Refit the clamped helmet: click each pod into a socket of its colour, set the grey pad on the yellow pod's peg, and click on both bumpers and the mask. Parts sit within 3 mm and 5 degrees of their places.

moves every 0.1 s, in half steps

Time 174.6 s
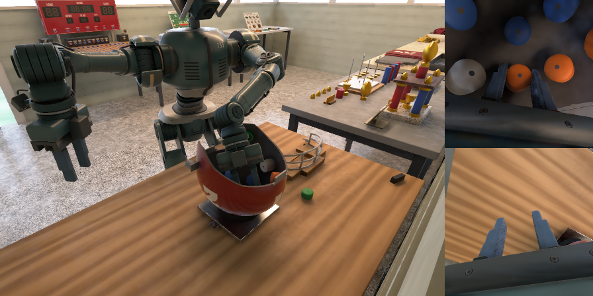C530 R425575358500600500509500600040e387533422 L517606370525579444595469498034e540547465

L500502500500500500506
hold
hold
hold
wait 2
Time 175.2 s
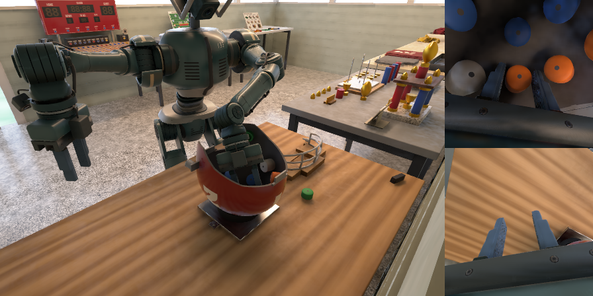C530 R425575358500600500509500600040e387533422 L517607370525579444595469498040e540547465

L500498517
L499494535500498500500
L502484538503490503500
L505472535507480507500
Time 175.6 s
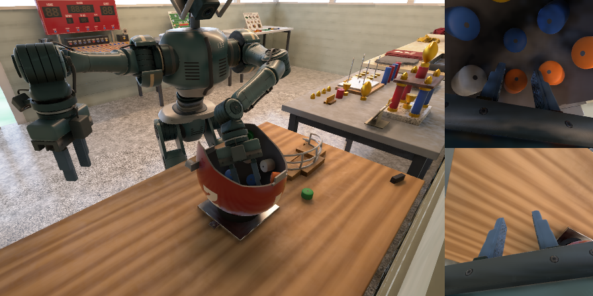C530 R425575358500600500509500600040e387533422 L517605376526580446595470501040e545544466

L519448535510468513500
L533430538510462515500
L549424536506464514500
L563430536502468513500
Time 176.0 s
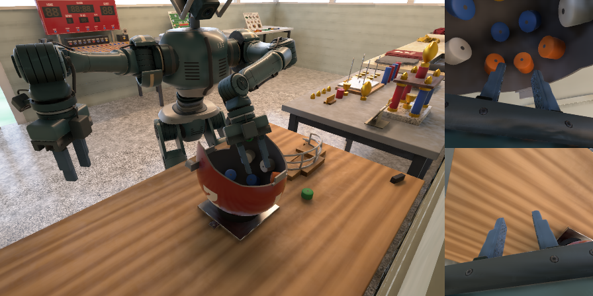C530 R425575358500600500509500600040e387533422 L524591384530585458594479525040e550535468

L580444541496472513500
R500500500 L594458546490474510500
L600484552489478509500
L594516555489480509500
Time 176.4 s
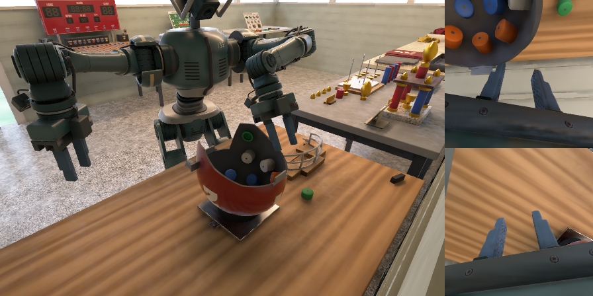C530 R425575358500600500509500600040e387533422 L544582394532585458589488544040e569529479

L582550554490480507500
L565576551493482507500
L547594543494484506500
L536606538494484503500
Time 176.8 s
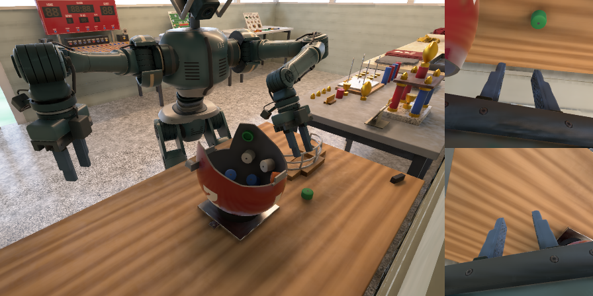C530 R425575358500600500509500600040e387533422 L558594404533584457583496555040e583536489

L526610525494482500500
L519608515494480500500
L513582504494484500500
L511556500496488499500
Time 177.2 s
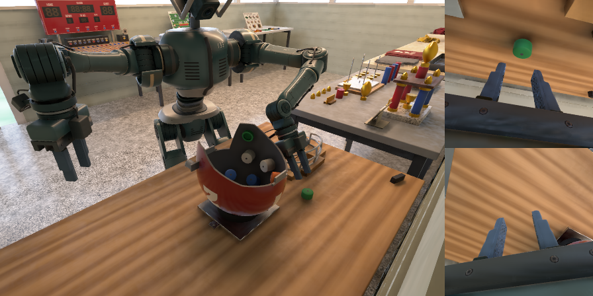C530 R425575358500600500509500600040e387533422 L563619409538582458574500567040e584548489

L507528498
L501508499
hold
hold
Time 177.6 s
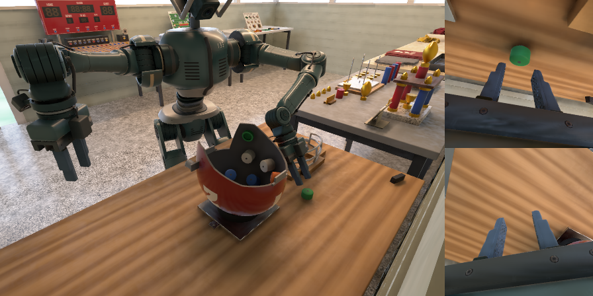C530 R425575358500600500509500600040e387533422 L564623409540582458572500569040e584550488

L507512493500500500514
L514526486
L515536484
L514536486
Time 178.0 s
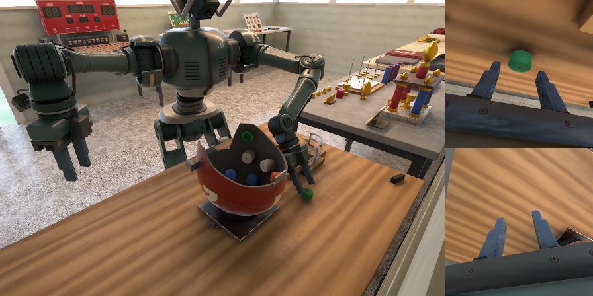C530 R425575358500600500509500600040e387533422 L567629406540582459572500569054e582553487

L514532488
L511524491
L506514494
hold
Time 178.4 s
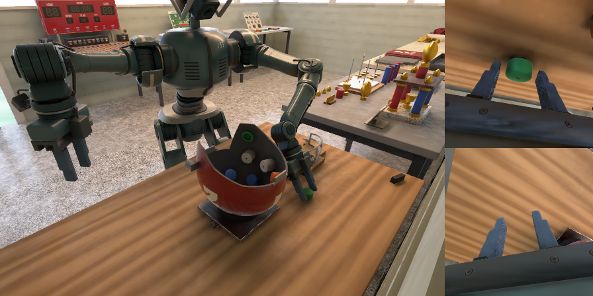C530 R425575358500600500509500600040e387533422 L568633404540582458572500569054e581556486

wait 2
L500498500500500500460
L500498500500500500460
L500500500500500500460
L500500500500500500460
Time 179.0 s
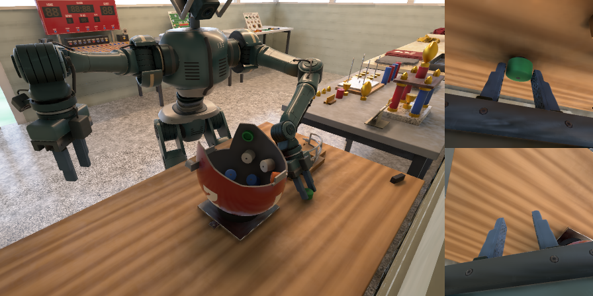C530 R425575358500600500509500600040e387533422 L568633404540582458572500569035e581556486

L500500500500500500465
hold
hold
hold
L497478500501498504500
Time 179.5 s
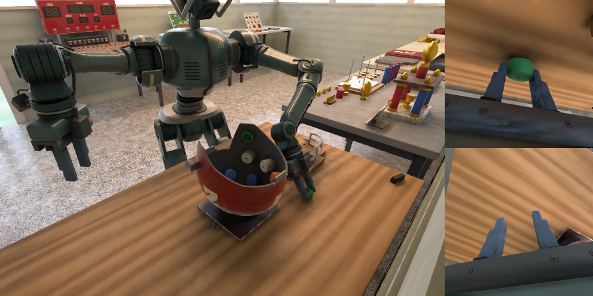C530 R425575358500600500509500600040e387533422 L568633405539582459572500569034e581556486

L496454499502494513500
L489424497502488527500
L480402495504482540500
L472394492505478544500
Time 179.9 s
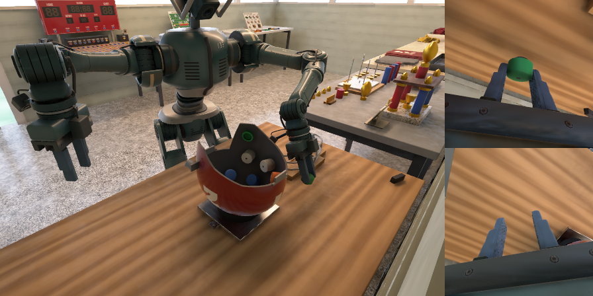C530 R425575358500600500509500600040e387533422 L565615404524590464563514577034e584549489

L464392488505478547500
L452390484505476549500
L443394481505474549500
L432404479508474549500
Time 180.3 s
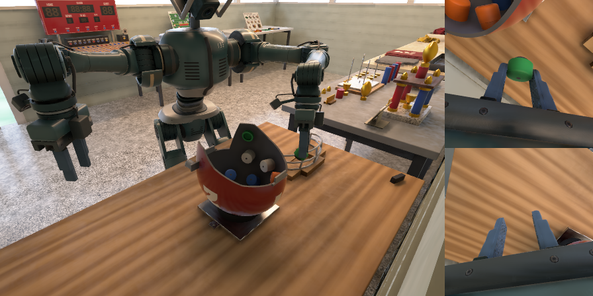C530 R425575358500600500509500600040e387533422 L554591400496595470538529588034e583542488

L422414477509474554500
L405438475512474556500
L392464474514474558500
L382496475517474558500
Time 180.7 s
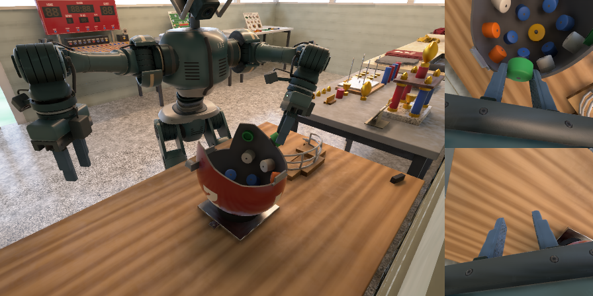C530 R425575358500600500509500600040e387533422 L532579394462589475506530595034e575542480

L379518478517476558500
L379530484517478558500
L385536486517476558500
L398536493515476556500
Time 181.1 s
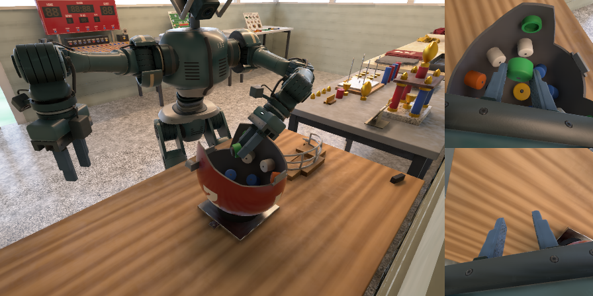C530 R425575358500600500509500600040e387533422 L506586391431568476479513597034e567555475

L419530500511478552500
L445520502506482542500
L468510502503486528500
L484504502502492516500
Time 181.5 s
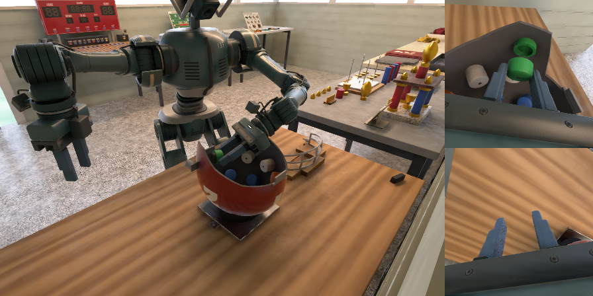C530 R425575358500600500509500600040e387533422 L494590392418548469465500594033e567569478

L494500500
hold
hold
L490500499500502497500
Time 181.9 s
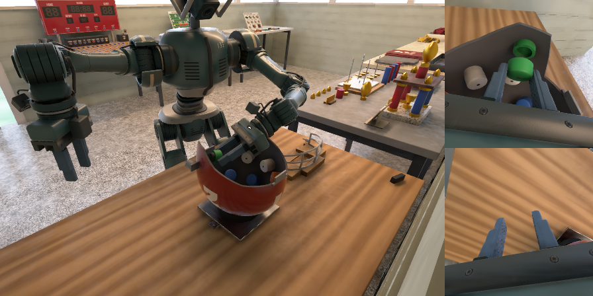C530 R425575358500600500509500600040e387533422 L494590391418547469465499593033e567570478

L483502497500504494500
L482500496
L487500496
L489500497
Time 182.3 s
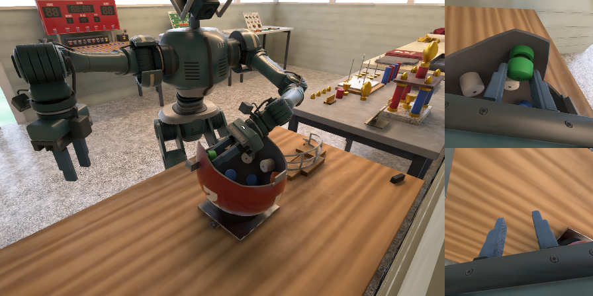C530 R425575358500600500509500600040e387533422 L490590391418549470466500594033e564568476

L490498496
L487498493
L486498495
L483498495
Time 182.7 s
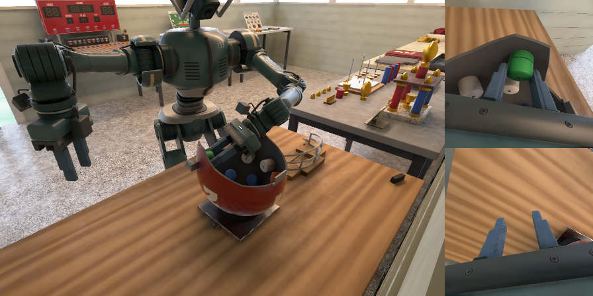C530 R426575358500600500508500600040e387533422 L489590390418550470466500594033e562568475

L476498493
L470496491
L466496489
hold
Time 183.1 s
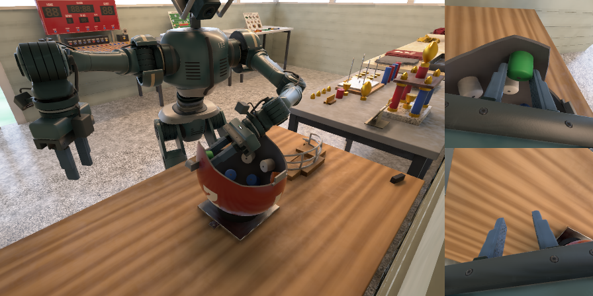C530 R426574358500600500508500600040e387533422 L489589390419550471466500594033e562567475

hold
L474498492
L483498495
L493500499
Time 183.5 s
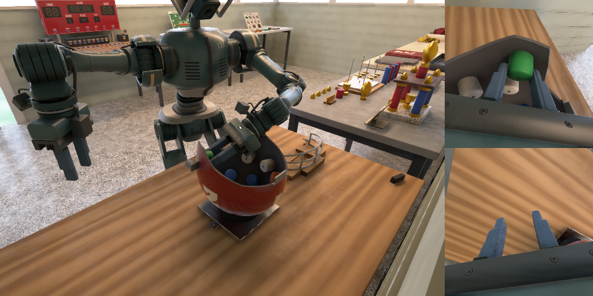C530 R425575358500600500509500600040e387533422 L489589390418550470466500594033e562568475

L500500500
L501500501
hold
hold
L500500500500500500510
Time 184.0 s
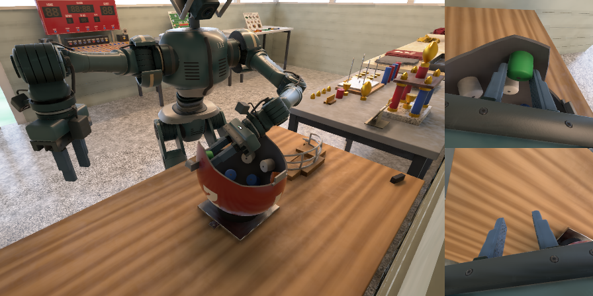C530 R425575358500600500509500600040e387533422 L489590390418550470466500594033e563568475

L499498499500500500507
hold
hold
hold
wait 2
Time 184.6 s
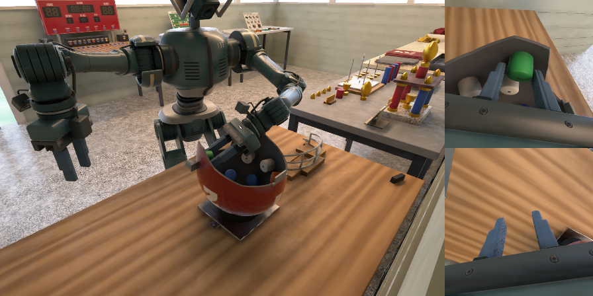C530 R425575358500600500509500600040e387533422 L489589390418550470466500594040e562568475

R514502514497492503514 L516502507
R532506533496482504500 L533502512501500499500
R550508554494472509500e485498510 L541496512506500491500
R562510568492464511500e489494509 L544488509511502483500
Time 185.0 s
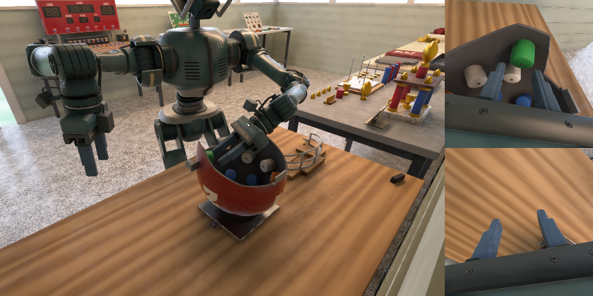C530 R434576367495600496492504600054e385533423 L496589392421554472466499594040e566567477

R571512577489458512500e494492506 L561476509517502474500
R576514582487456510500 L582464513518500467500
R578514584487456510500 L598458520515498467500
R576516582487456510500 L607460528512498470500
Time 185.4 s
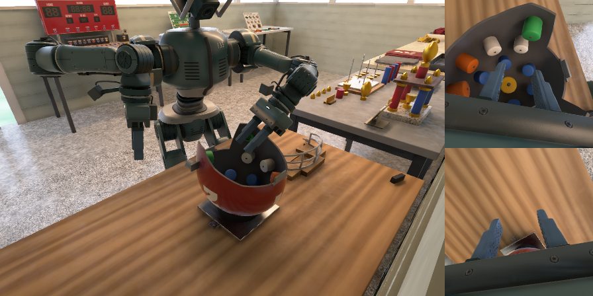C530 R450580385490598483459512590054e385531423 L515581395436574479465496593040e571553477

R578516584487456510500 L609466533509500473500
R576516582487456507500 L605472541507500476500
R578518584487456507500e555480478 L607480548507500476500e546460542
R579520585486456509500e569476475 L606490555508500474500
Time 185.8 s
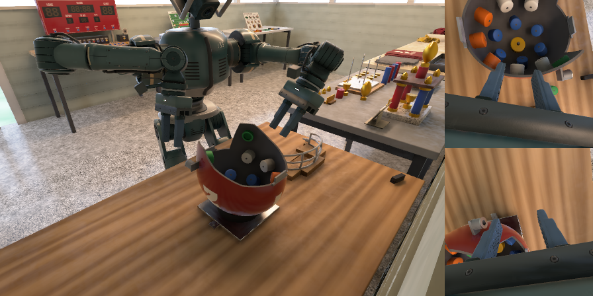C530 R467584404492595469431517570054e394529419 L539576405452586483464498593040e580543485

R579522582486456509500e580478475 L603500560507502476500
R578526581487454507500 L603504563508502477500
R578528581486454506500 L604506568509502476500
R579532579485454507500 L604508570509502476500
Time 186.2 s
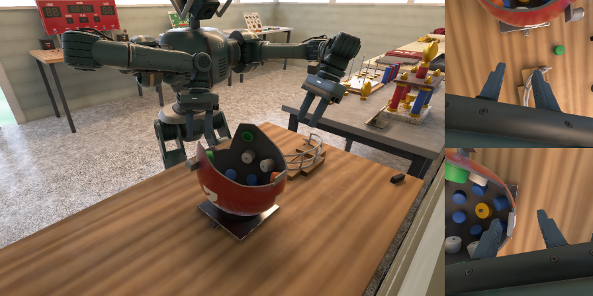C530 R484590422499590457410518540054e415525414 L562576419468594489464499593040e590540497

R578538575485456507500 L602510570508502477500
R575544569486458506500 L600512569508502477500
R576552565486456506500e623512513 L600512572508502477500
R577556561485456507500 L599512573508500477500
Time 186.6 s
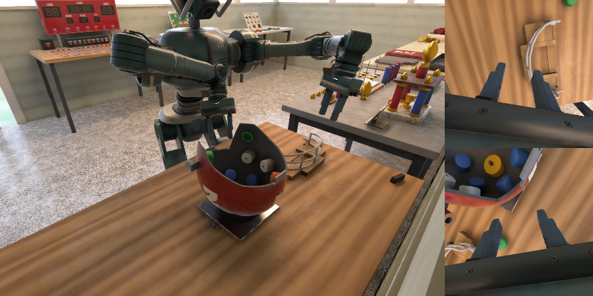C530 R501600437510585448401515506054e443526414 L584579435484599495465499594040e598538510

R579562559483456509500 L597512572508500477500
R579566557483454509500 L590510565507502479500
R576568548480450509500 L569506550505502483500
R571568538479450507500 L546504533505500489500
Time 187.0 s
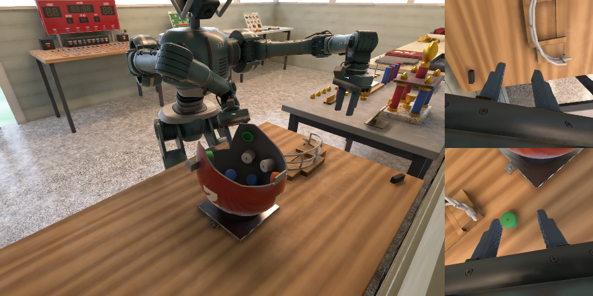C530 R517615448524578442405506469054e468534423 L602581448498600499466500594040e602538522

R553554523482460507500 L523502517
R533536509486472506500
R516518501493484502500 L500500500
hold
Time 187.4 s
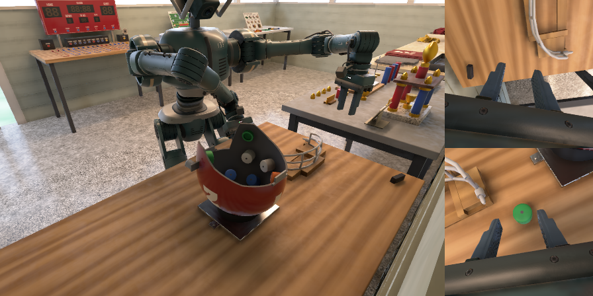C530 R524622451533573440412500452054e477538429 L603581449499600501466499594040e602539523

hold
hold
R501514490
R504530479
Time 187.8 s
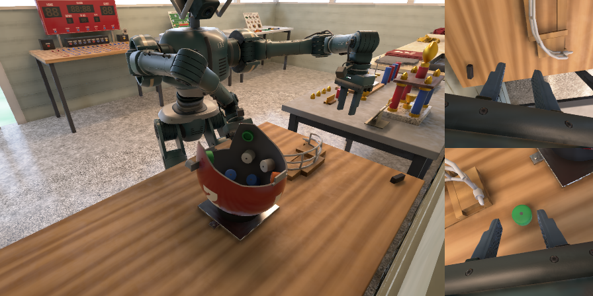C530 R524624449533573440412500452054e477539429 L603581449499600501466499594040e602539523

R505538474
R509538476
R510532481
R508524486
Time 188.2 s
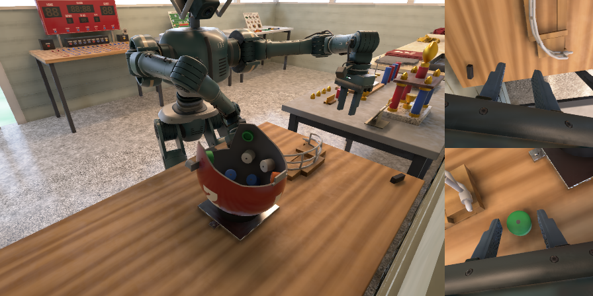C530 R526632444533573440412500452054e476543428 L603581449499600501466499594040e602539523

R503514491
hold
hold
hold
R500498500500502500460
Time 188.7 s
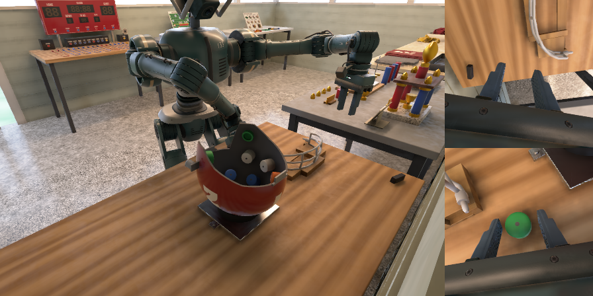C530 R526633443533573440412500452054e476544428 L603581449499600501466499594040e602539523

R500498500500500500460
R501500501500500500460
hold
hold
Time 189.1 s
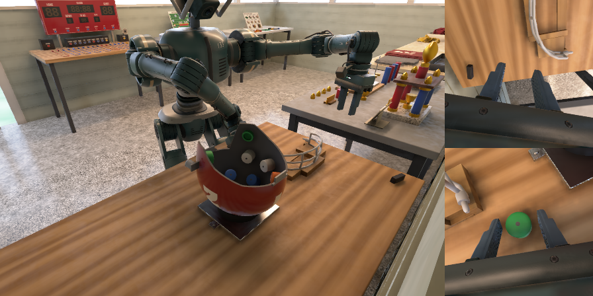C530 R526633444532573440412500452052e476544428 L603581449499600501466499594040e602539523

hold
R500500500500500500460
R500500500500500500462
hold
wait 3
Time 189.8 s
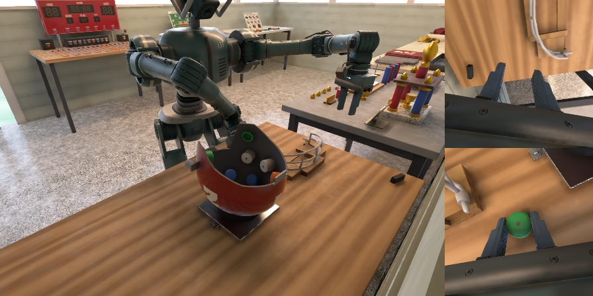C530 R526633444532573440412500452034e476544428 L603581449499600501466499594040e602539523

R499480499503502500500
R496456499510504501500
R487432493523510502500
R477412489534516505500
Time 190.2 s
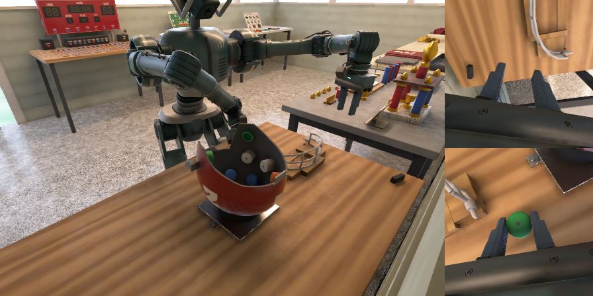C530 R525624443530579446410503456034e471537425 L603581449499600500466499594040e602539523

R469400486543518505500
R463398484544518503500
R460400478544518501500
R457400475544518501500
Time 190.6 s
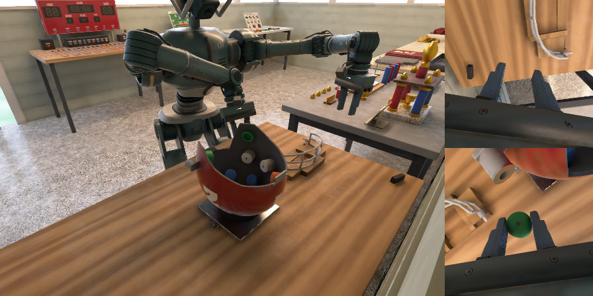C530 R517602440522593470405513471034e447524416 L603581449499600500466499594040e602539523

R454402472547518501500
R456406468547518501500
R455412460550518501500
R460420450554520499500
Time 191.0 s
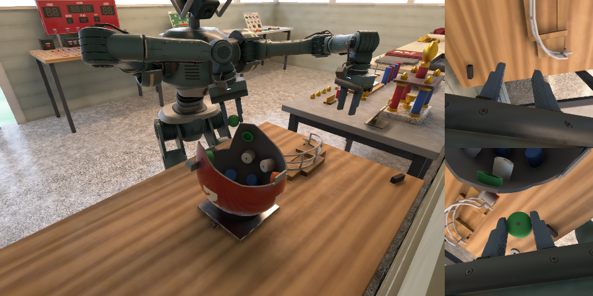C530 R509583434521598498403520488034e423523413 L603581449499600500466499594040e602539523

R471444435561524500500
R486478425564526500500
R511522428564526503500
R531556439562526505500
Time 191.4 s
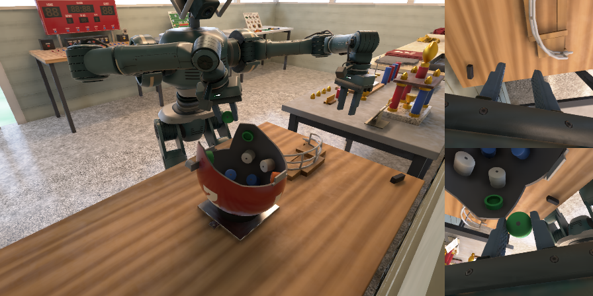C530 R505574417525587543404519519034e418533411 L603581449499600500466499594040e602539523

R545574460561524506500
R546572478555522506500
R538552492543516505500
R523528500528512502500
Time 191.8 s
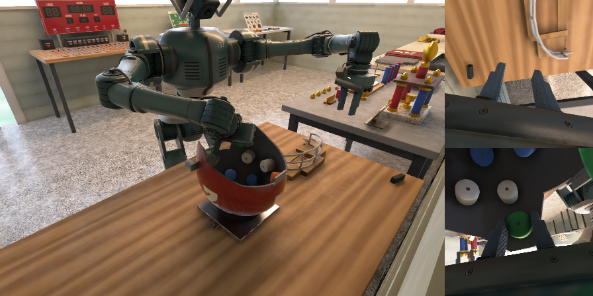C530 R514588411531564570408503538034e432549410 L603581449499600501466499594040e602539523

R510512501516506501500
hold
R501500501
hold
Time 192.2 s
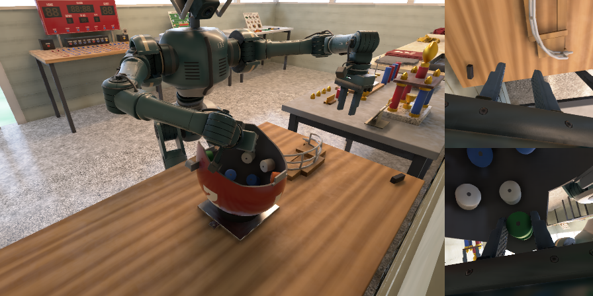C530 R516589411532559574409500541034e434551410 L603581449499600501466499594040e602539523

hold
R503498508
R506496514501500499500
R507496513
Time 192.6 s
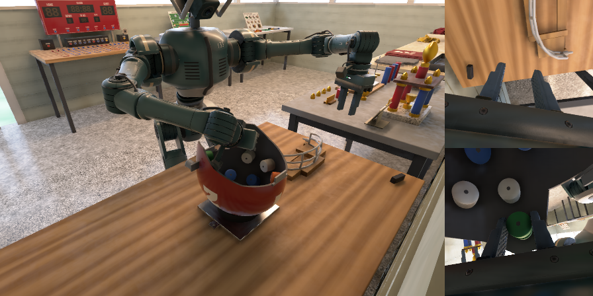C530 R516589413533559574409500540034e433551410 L603581449499600501466499594040e602539523

R506498511
R506498511
R504498510
R504498513
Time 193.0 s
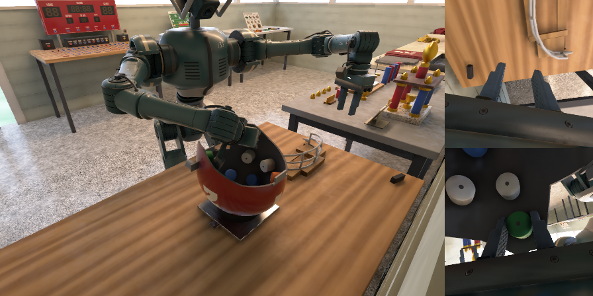C530 R518588415533559574409500541034e433551410 L603581449499600501466499594040e602539523

R506498514e497494500
R507498515e500494500
R510496524e500496500
R513496529
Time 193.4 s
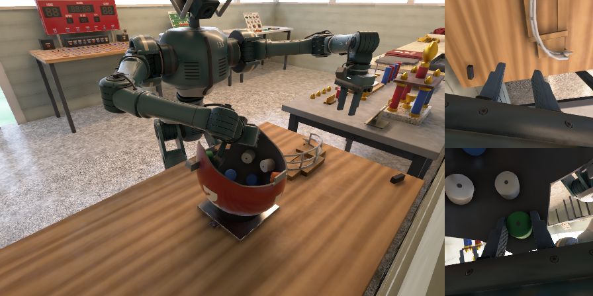C530 R518588416533559573409500541034e432550410 L603581449499600501466499594040e602539523

R515494534 L500498503499500499500
R516494535
hold
hold
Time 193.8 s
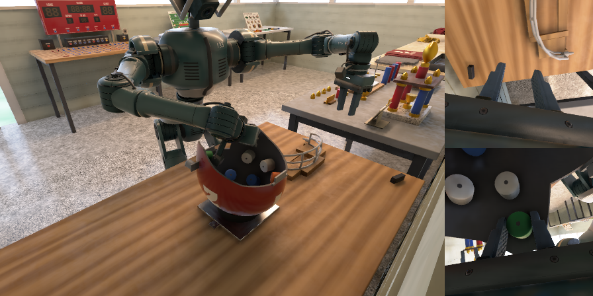C530 R518588416534561572409500542034e432550410 L603581449500600500466500594040e602539523

R516496538
R518496539
R519494541
hold
hold
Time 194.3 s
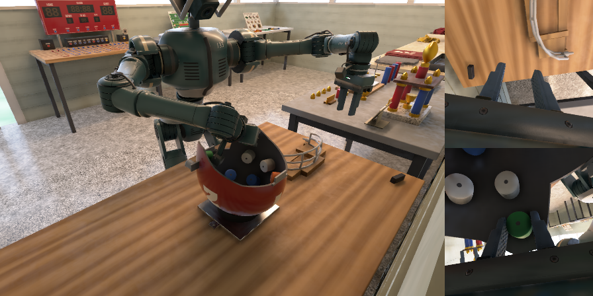C530 R518588416533561572409500542034e432550410 L603581449500600501466500594040e602539523

R515496531
R510498521
R504498510
R501500501
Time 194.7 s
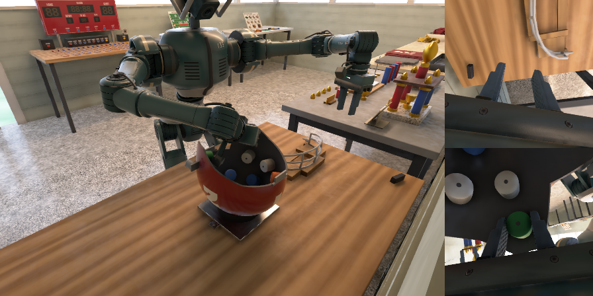C530 R518588416533560573409500541034e433550410 L603581450500600500466500594040e602539524

R500500500
hold
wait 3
R500500497
hold
